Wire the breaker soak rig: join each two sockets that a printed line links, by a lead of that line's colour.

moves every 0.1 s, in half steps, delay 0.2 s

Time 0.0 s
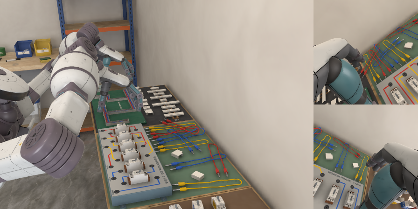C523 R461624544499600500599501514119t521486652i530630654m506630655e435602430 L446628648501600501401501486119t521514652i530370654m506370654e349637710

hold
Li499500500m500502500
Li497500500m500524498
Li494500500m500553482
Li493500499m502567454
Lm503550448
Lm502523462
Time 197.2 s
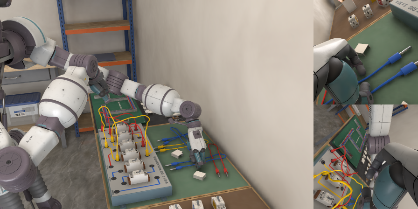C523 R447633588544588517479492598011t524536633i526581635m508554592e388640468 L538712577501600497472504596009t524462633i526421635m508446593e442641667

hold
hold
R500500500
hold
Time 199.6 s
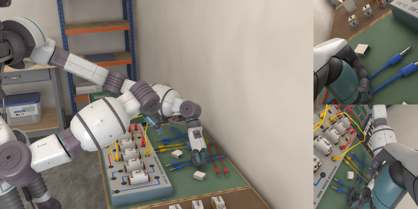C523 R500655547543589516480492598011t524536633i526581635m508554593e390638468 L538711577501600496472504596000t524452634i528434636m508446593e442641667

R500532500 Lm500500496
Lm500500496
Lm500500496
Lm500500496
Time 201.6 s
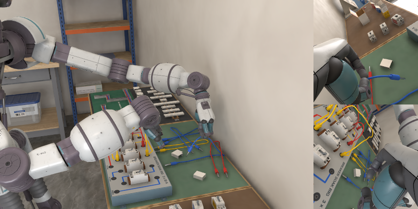C523 R500663547543589515480493598011t524536633i526581635m508554593e388642469 L548674582501600496473504596000t525452634i528435635m509444578e449624670

L517422510e516458498
L515424509500502500500e514462497
L513422507e514460497
L511422507
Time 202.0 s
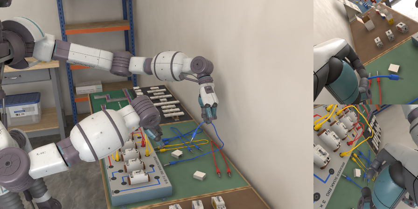C523 R499663547543589515480493598011t524536633i526581635m508554593e388642469 L551657584501600496474504597000t525452634i528435635m509444578e453615670

L509422505
L504422504
L502420502
L502418502500502500500
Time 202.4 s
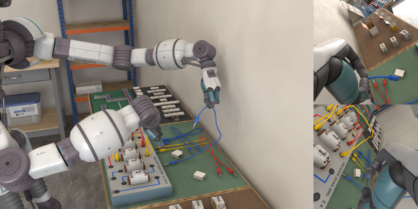C523 R499663547543589515480493598011t524536633i526581635m508554593e388642469 L553640585501600496475504597000t525452634i528435635m509444578e455607669

L500420502
L500422502e510454497
L502422502
L502420504
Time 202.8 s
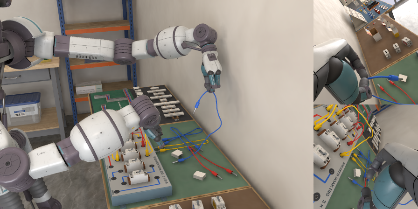C523 R499663547543589515480493598011t524536633i526581635m508554593e388642469 L553623585501600496476504597000t525452634i528435635m509444578e457598669

L500420502
L500420502
L500420502
L500424502
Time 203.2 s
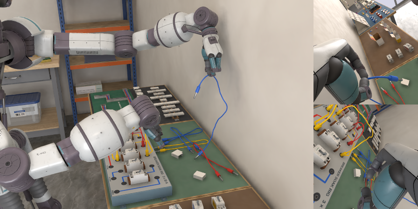C523 R499663547543589515480493598011t524536633i526581635m508554593e388642469 L554605586501600496475504597000t525452634i528435635m509444578e459589666

L502428500e505448485
L502442500
L500458502
L500478502
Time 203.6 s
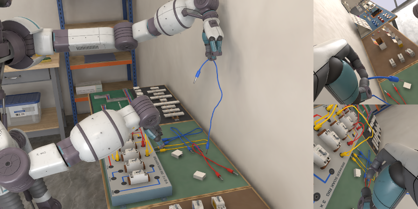C523 R499663547543589515480493598011t524536633i526581635m508554593e388642469 L554590586501600496475504597000t525452634i528435635m509444578e460579663

hold
hold
hold
hold
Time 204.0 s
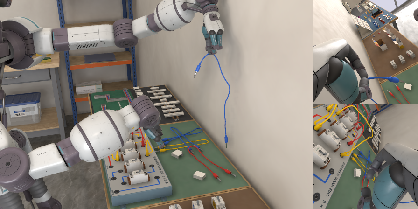C523 R499663547543589515480493598011t524536633i526581635m508554593e388642469 L554587587501600496475504597000t525452634i528435635m509444578e460577662

hold
hold
hold
hold
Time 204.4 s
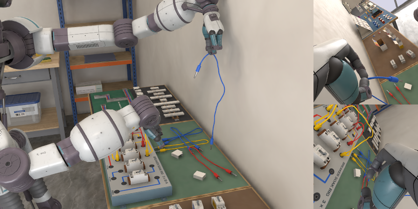C523 R499663547543589515480493598011t524536633i526581635m508554593e388642469 L554587587501600496475504597000t525452634i528435635m509444578e460577662

hold
hold
hold
hold
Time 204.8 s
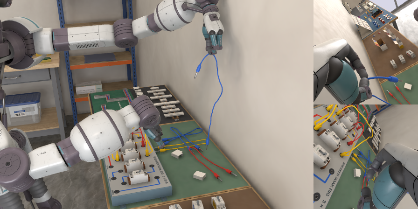C523 R499663547543589515480493598011t524536633i526581635m508554593e388642469 L554587587501600496475504597000t525452634i528435635m509444578e460577662

hold
hold
hold
hold
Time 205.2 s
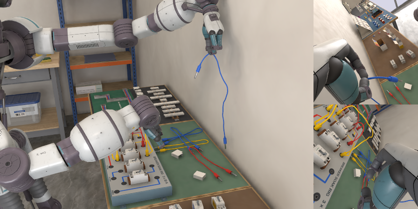C523 R499663547543589515480493598011t524536633i526581635m508554593e388642469 L554587587501600496475504597000t525452634i528435635m509444578e460577662

hold
hold
hold
hold
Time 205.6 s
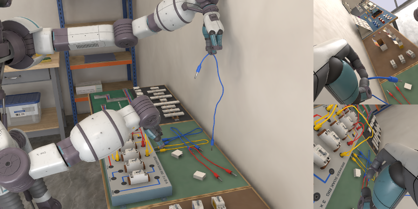C523 R499663547543589515480493598011t524536633i526581635m508554593e388642469 L554587587501600496475504597000t525452634i528435635m509444578e460577662

hold
hold
hold
hold
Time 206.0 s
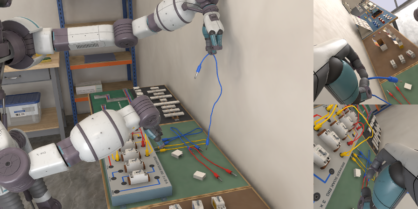C523 R499663547543589515480493598011t524536633i526581635m508554593e388642469 L554587587501600496475504597000t525452634i528435635m509444578e460577662

hold
hold
hold
hold
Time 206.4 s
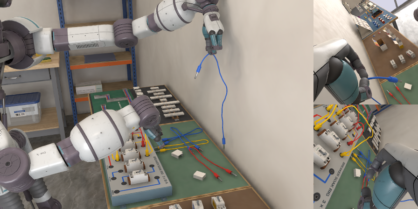C523 R499663547543589515480493598011t524536633i526581635m508554593e388642469 L554587587501600496475504597000t525452634i528435635m509444578e460577662

hold
hold
hold
hold
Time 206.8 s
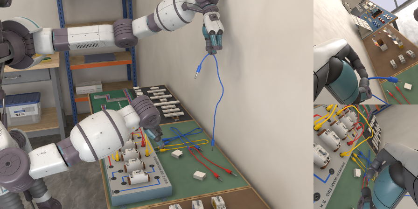C523 R499663547543589515480493598011t524536633i526581635m508554593e388642469 L554587587501600496475504597000t525452634i528435635m509444578e460577662

hold
hold
hold
hold
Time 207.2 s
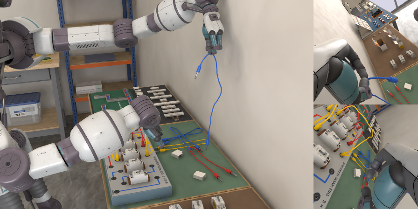C523 R499663547543589515480493598011t524536633i526581635m508554593e388642469 L554587587501600496475504597000t525452634i528435635m509444578e460577662

hold
hold
hold
L487500495
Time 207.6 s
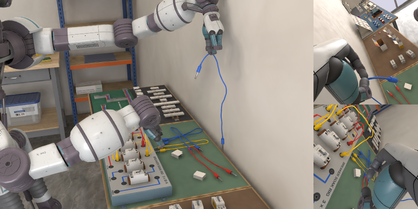C523 R499663547543589515480493598011t524536633i526581635m508554593e388642469 L554587587501600496475504597000t525452634i528435635m509444578e460577662

L475502492
L463506488
L450506487
L438508482
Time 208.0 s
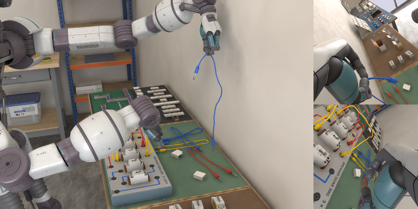C523 R500663547543589515480493598011t524536633i526581635m508554593e388642469 L549587585501600496475504597000t525452634i528435635m509444578e459580666

L432508481500500502500
L429510477
L429508477e489520535
L429508477
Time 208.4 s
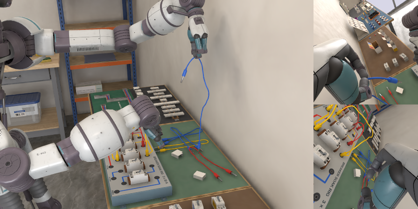C523 R499663547543589515480493598011t524536633i526581635m508554593e388642469 L535589581502600497475503597000t525452634i528435635m509444578e457587675

L430508479
L430510479
L432508479
L438506480
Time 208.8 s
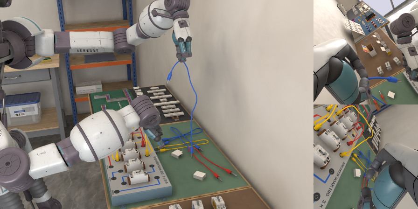C523 R499663547543589515480493598011t524536633i526581635m508554593e388642469 L519591576502600497475504597000t525452634i528435635m509444578e455591682

L444512481
L450518485
L459526488
L485538495e493516513
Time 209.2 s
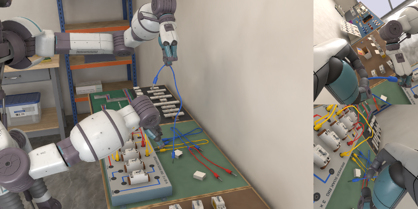C523 R499663547543589515480493598011t524536633i526581635m508554593e388642469 L507594572502600497475504597000t525452634i528435635m509444578e453595685

R502504504 L513544505
R514520517 L529542513
R525538534 L538540516
R535554547 L546534518
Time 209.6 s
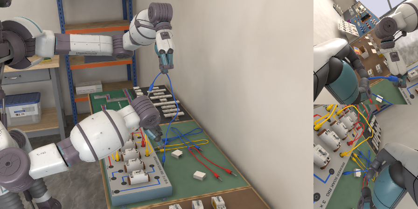C523 R501665548543589515480493598011t524536633i526581635m508554593e389643471 L507602572501600497475504597000t525452634i528435635m509444578e452599687

R542560554e531512549 L548526519
R542560556 L546522520
R540558554 L542520518
R531552545 L536518515
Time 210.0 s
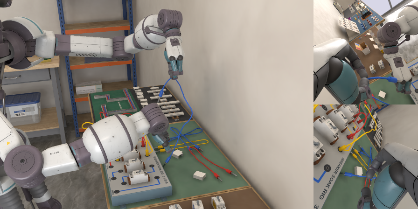C523 R509677559543589515480493598011t524536633i526581635m508554593e395646481 L517608576501600496475504597000t525452634i528435635m509444578e452601686

R523538534 L527512509
R514518517 L513504505
L502500500
hold
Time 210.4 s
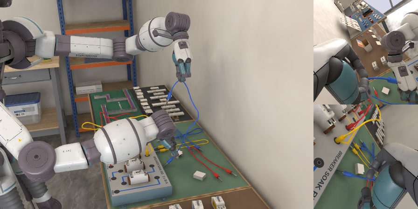C523 R515686566543589515480493598011t524536633i526581635m508554593e400648490 L523611579501600496475504597000t525452634i528435635m509444578e452602685

R498500498502500500500
hold
hold
hold
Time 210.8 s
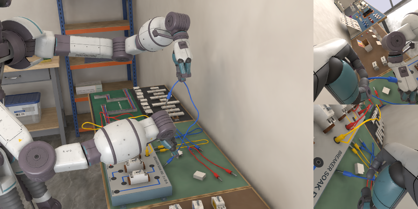C523 R515686566543589516480492598011t524536633i526581635m508554593e399648490 L523611579501600496475504597000t525452634i528435635m509444578e452602685

hold
hold
hold
hold
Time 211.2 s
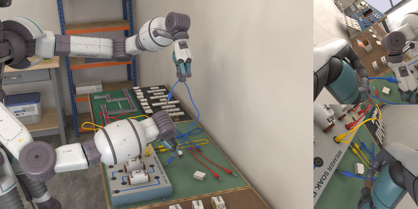C523 R515686566543589516480492598011t524536633i526581635m508554593e399648490 L523611579501600496475504597000t525452634i528435635m509444578e452602685

hold
R493516511497500508500
R486532523496500517500
R481542532492500525500
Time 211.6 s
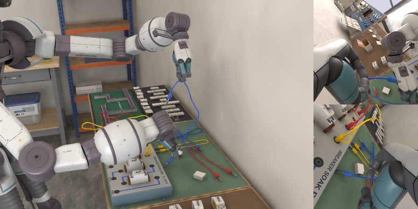C523 R514687567541590515480493598011t524536633i526581635m508554593e400648490 L523611579501600496475504597000t525452634i528435635m509444578e452602685

R479548534491498529500
R485552534492498525500
R491554531496500517500
R504544522
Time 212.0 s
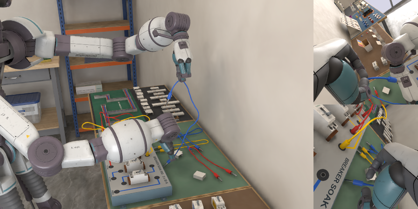C523 R510698574523597511481494598011t524536633i526581635m508554593e405647499 L523611579501600496475504597000t525452634i528435635m509444578e452602685

R515528511
R512512503
hold
R500502500
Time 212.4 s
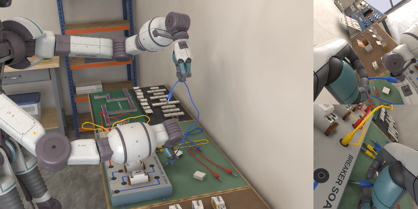C523 R512705576520597510481494598011t524536633i526581635m508554593e407648505 L523611579501600496475504597000t525452634i528435635m509444578e452602685

hold
hold
hold
hold
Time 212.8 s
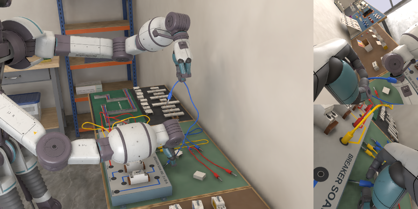C523 R512705577521597510481494598011t524536633i526581635m508554593e407648505 L523611579501600496475504597000t525452634i528435635m509444578e452602685

hold
R502502500t500503500i500497500
R504504500498500502500t500505500i500495500
hold
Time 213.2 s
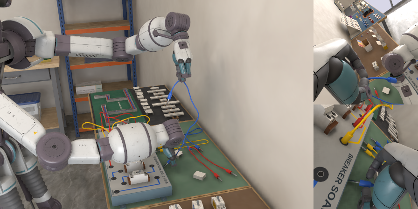C523 R512705576521597510481494598010t524537633i526580635m508554593e407648505 L523611579501600496475504597000t525452634i528435635m509444578e452602685

R500500500500500500500i501495500
Ri501495500
R500500500t500502500i501495500
Rt500502500i500495500
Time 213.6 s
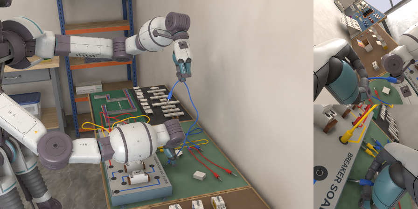C523 R512706576520598509481494598003t524541633i527574635m508554593e408648506 L523611579501600496475504597000t525452634i528435635m509444578e452602685

Rt500502498i500497498
Rt502511494i502489493m500500497
Rt503519490i504483489m500499496
Rt503522489i504480488
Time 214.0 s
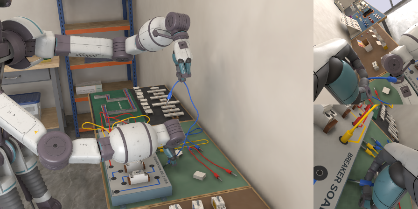C523 R512706577520598509481494598001t524542632i527571634m509554592e408647506 L523611579501600496475504597000t525452634i528435635m509444578e452602685

Rm500500496
Rm500500496
Rm500500496
Rm500500496
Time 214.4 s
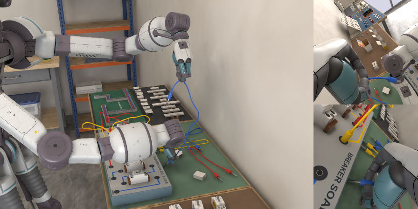C523 R512706577520598509481494598000t523544632i528570634m509554587e408647506 L523611579501600496475504597000t525452634i528435635m509444578e452602685

hold
Rm500500496
hold
Rm500501497
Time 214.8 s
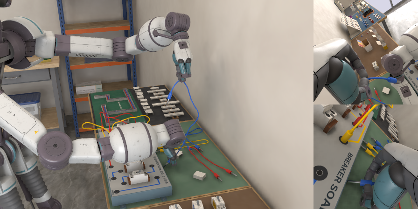C523 R512706577520598509481494598000t523544632i528570634m509554582e408647506 L523611579501600496475504597000t525452634i528435635m509444578e452602685

R500482500 L500498500
R500458500 L500496498
R500428498502500496500e503478472 L500488498
R500408498503502492500e500476460 L500484498
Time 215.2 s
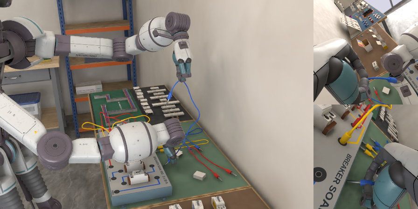C523 R512701577520597509481494598000t523544632i528570634m509555580e408646505 L523611579501600496475504597000t525452634i528435635m509444578e452602685

R498396498504504483500 L500478496
R496398498508506475500 L499472494
R496402496511508469500 L497464490
R493406495511508467500 L495462486
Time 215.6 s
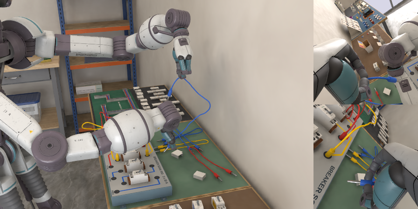C523 R512680577532594512483494598000t523544632i528570634m509555580e406643494 L523606578501600496475504597000t525452634i528435635m509444578e453599684

R487416491511508467500 L492470481
R481424486513510465500 L489478475
R467440473513510465500 L485496467e505492485
R452456459511508465500 L480516460e503502488
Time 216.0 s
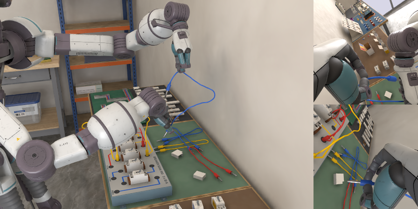C523 R510660575556582515488490599000t523544632i528570634m509555580e396646483 L521600574501600496475504597000t525452634i528435635m509444578e455596680

R439482450511508465500 L477530454
R432510446511508465500 L475540452
R439546452511508465500 L478542456
R454578464511508465500 L480542464
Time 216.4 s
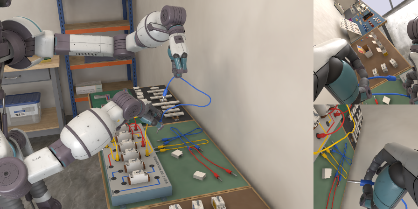C523 R498655566576563516491485598000t523544632i528570634m509555580e375655470 L517606564501600497475503597000t525452634i528435635m509444578e455599677

R472602481509506471500 L485542471
R487612493506504477500 L492534481
R496600498503504486500 L495524486
R498582500 L497522490
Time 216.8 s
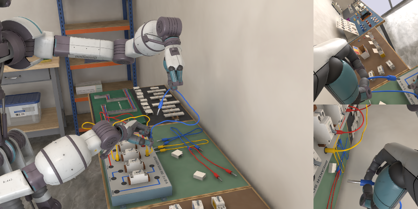C523 R492673561588544516492481598000t523544632i528570634m509555580e353666468 L513614558501600497475504597000t525452634i528435635m509444578e455603674

R498548500 L497512494
R498520500
hold
hold
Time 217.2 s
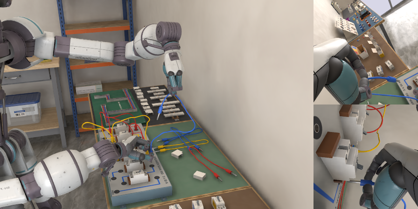C523 R492684560589542515493480598000t523544632i528570634m509555580e350669470 L513617556501600496475504597000t525452634i528435635m509444578e455605674

hold
hold
hold
L500500500
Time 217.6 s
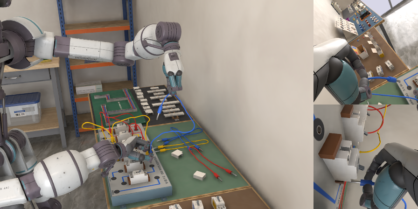C523 R491684560589542515493481598000t523544632i528570634m509555580e350669470 L513617556501600496475504597000t525452634i528435635m509444578e455605674

hold
hold
hold
hold
